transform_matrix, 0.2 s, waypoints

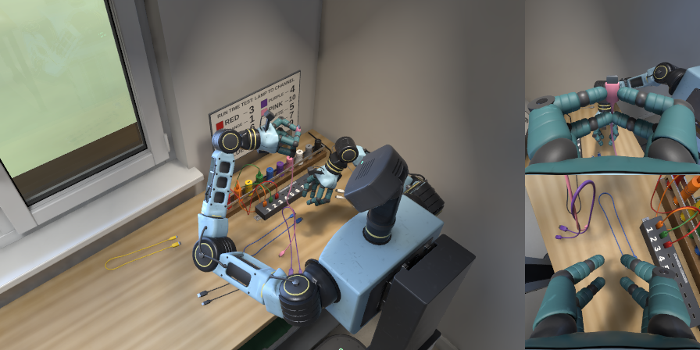R 408 -146 167, 17 47 -87, 94 -34 0, 21, tips 18 -18 131, 19 19 131, -19 19 131, -19 -19 131. L 404 -68 490, -34 -92 -21, -94 35 -2, 10, tips 19 13 108, 19 -14 109, -19 -7 109, -19 6 109. Base. Camera -286 624 1294, 56 -44 -70, -64 -77 -2
right matrix: 0.290 0.941 0.172 0.408 0.815 -0.337 0.470 -0.146 0.501 0.004 -0.865 0.167; gripper: 0.021; thumb: 0.018 -0.018 0.131; index: 0.019 0.019 0.131; middle: -0.019 0.019 0.131; ring: -0.019 -0.019 0.131
left matrix: -0.092 -0.936 -0.340 0.404 -0.186 0.351 -0.918 -0.068 0.978 -0.021 -0.206 0.490; gripper: 0.010; thumb: 0.019 0.013 0.108; index: 0.019 -0.014 0.109; middle: -0.019 -0.007 0.109; ring: -0.019 0.006 0.109
base: 0.000 0.000 0.000

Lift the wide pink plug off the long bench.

right matrix: 0.291 0.941 0.172 0.408 0.816 -0.338 0.470 -0.146 0.500 0.004 -0.866 0.167; gripper: 0.020; index: 0.019 0.018 0.131
left matrix: -0.008 -0.983 -0.183 0.396 -0.044 0.183 -0.982 -0.061 0.999 0.001 -0.045 0.587; gripper: 0.000; thumb: 0.019 0.011 0.108; index: 0.019 -0.010 0.107; middle: -0.019 -0.003 0.106; ring: -0.019 0.002 0.106
base: 0.000 0.000 0.001
